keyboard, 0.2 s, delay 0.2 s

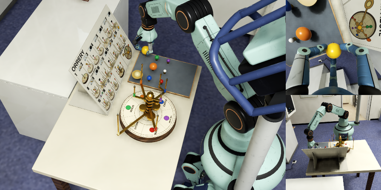R 68 1194 1120, 0 100 0, -34 0 94, 38, tips 0 -26 146, 24 14 146, -23 13 146. Base. Camera 1265, 4 82 58, 100 -4 0

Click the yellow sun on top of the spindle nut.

> r30 s6 x14
